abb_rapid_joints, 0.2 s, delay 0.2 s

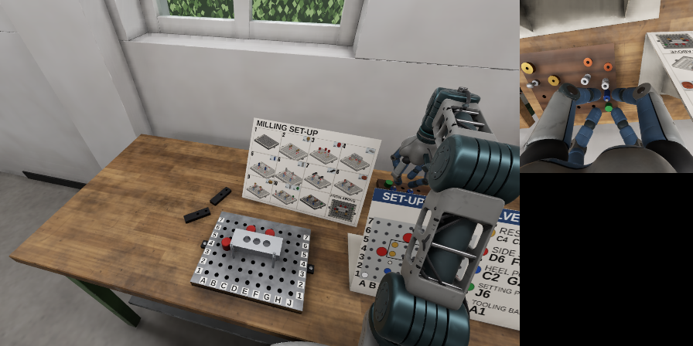R joints 17 -8 27 74 6 75 -54, 666 -134 1021, 5 -4 -100, 78 63 2, 32, tips 0 -26 158, 26 0 158, 0 25 157, -26 0 158. Torso joints 575. Base. Head 14 43. Camera 21 183 1553, 71 18 -68, 25 -97 0
MoveAbsJ [16.9,-7.8,27.3,74.1,6.1,75.2,-54.1], vmax, fine, tool0;
g_MoveTo 32.1;
Set_thumb [0.0,-25.6,157.7];
Set_index [25.8,0.0,157.5];
Set_middle [0.0,25.5,157.4];
Set_ring [-25.7,0.0,157.5];
Set_torso [575.1];
Set_base [0.0,0.0,0.0];
Set_head [14.3,43.0];

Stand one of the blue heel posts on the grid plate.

MoveAbsJ [16.4,-5.8,44.1,56.1,1.9,79.5,-57.4], vmax, fine, tool0;
g_MoveTo 32.3;
Set_thumb [0.0,-25.1,157.9];
Set_index [25.7,0.0,157.6];
Set_middle [0.0,25.7,157.8];
Set_ring [-25.6,0.0,157.6];
Set_head [14.1,43.1];
